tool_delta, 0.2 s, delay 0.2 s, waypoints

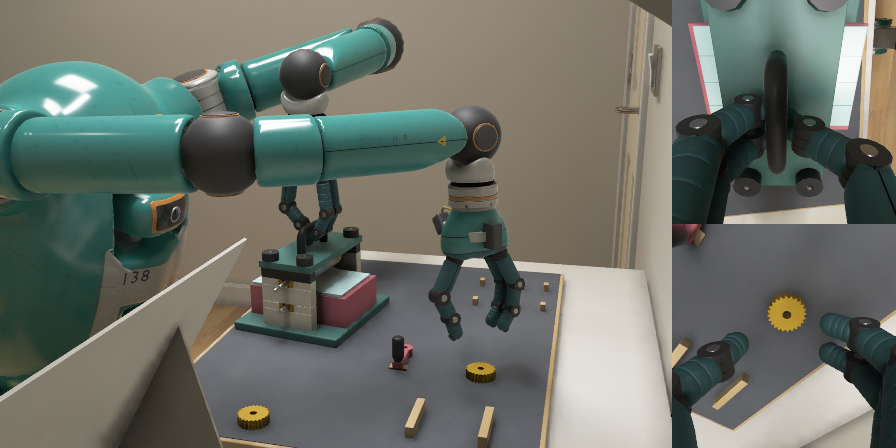R 168 399 951, 4 100 -8, 88 0 48, 49, tips 0 -33 145, 12 32 147, -12 33 147. L -46 341 1167, 0 100 0, -87 0 49, 0, tips 0 2 142, 12 -4 145, -12 -3 145. Base. Camera 1285, -1 27 96, 100 2 0

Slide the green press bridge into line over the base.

R500500500500500500499t500500500i500500500m500500500 L500500496501500499501t500505501i500495501m500496501 B500500500
